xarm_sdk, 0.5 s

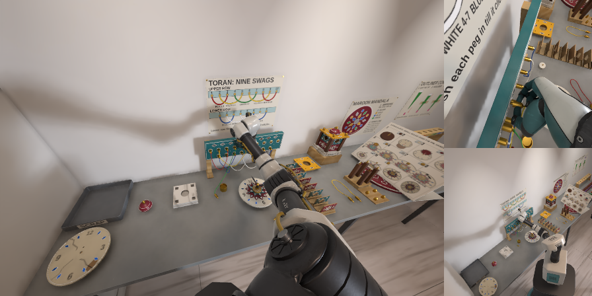R 470 -655 206, 57 16 -80, -50 -71 -50, 1, tips 17 34 106, 19 57 108, 6 45 63, -10 43 56, -22 42 51. Base. Head -45 35. Camera 56 -69 717, 58 -58 -58, -71 -71 0
arm.set_servo_cartesian([470.4, -655.4, 206.2, -148.2, -19.1, -46.9])
arm.set_gripper_position(13)
arm.move_thumb(16.9, 34.3, 106.2)
arm.move_index(19.1, 56.8, 108.3)
arm.move_middle(6.4, 44.6, 62.7)
arm.move_ring(-9.8, 42.8, 56.1)
arm.move_little(-21.9, 41.6, 50.9)
base.move(0.0, 0.0, 0.0)
head.move(-44.9, 35.0)

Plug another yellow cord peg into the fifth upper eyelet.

arm.set_servo_cartesian([472.8, -657.0, 206.4, -148.3, -19.1, -46.8])
arm.set_gripper_position(0)
arm.move_thumb(18.8, 44.3, 101.2)
arm.move_index(20.8, 46.6, 102.3)
arm.move_middle(6.4, 44.7, 62.6)
arm.move_ring(-10.2, 42.5, 56.3)
arm.move_little(-21.3, 40.8, 51.6)
